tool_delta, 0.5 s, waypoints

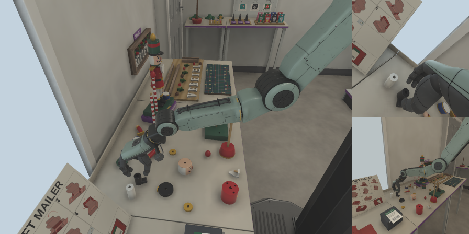R -169 668 540, 0 100 0, -99 0 11, 43, tips 19 25 149, 31 87 150, 9 87 150, -13 48 80. Base. Camera 739, -2 61 80, 100 3 0

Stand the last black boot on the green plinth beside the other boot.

R501501501500500493500t500500500i499500500m500500500r500500500 B500500500
